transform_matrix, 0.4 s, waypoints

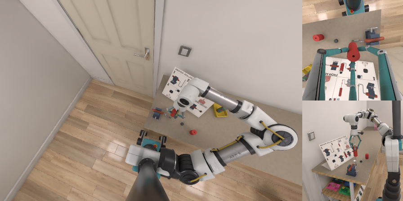R 378 -108 219, 0 0 -100, 69 72 0, 32, tips 0 -21 198, 20 13 199, -19 12 199. Base. Camera 149 8 944, 35 10 -93, 26 -97 0
matrix: -0.724 0.690 -0.001 0.378 0.690 0.724 -0.003 -0.108 -0.001 -0.003 -1.000 0.219; gripper: 0.032; thumb: 0.000 -0.021 0.198; index: 0.020 0.013 0.199; middle: -0.019 0.012 0.199
base: 0.000 0.000 0.000

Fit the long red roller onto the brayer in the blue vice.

matrix: -0.724 0.690 -0.001 0.378 0.690 0.724 -0.003 -0.108 -0.001 -0.002 -1.000 0.163; gripper: 0.017; thumb: 0.000 0.005 0.189; index: -0.017 -0.010 0.181; middle: 0.019 -0.010 0.180
